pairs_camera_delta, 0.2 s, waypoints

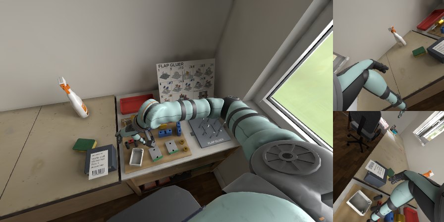R -143 125 514, -3 64 77, -100 -6 1, 81, tips 13 -10 103, 18 89 104, 3 90 105. L -502 217 250, -5 65 76, 46 69 -56, 81, tips 13 10 103, 18 -89 104, 3 -90 105. Base. Head -27 44. Camera 1385, 5 -65 -76

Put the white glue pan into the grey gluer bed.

R: position x=-6 y=+4 z=-5 rotation rx=-0.7 ry=-0.9 rz=+0.3 index index_x=+0 index_y=+0 index_z=+0 | L: position x=+0 y=+0 z=+0 | base forward=+0 left=+0 turn_left=+0.0
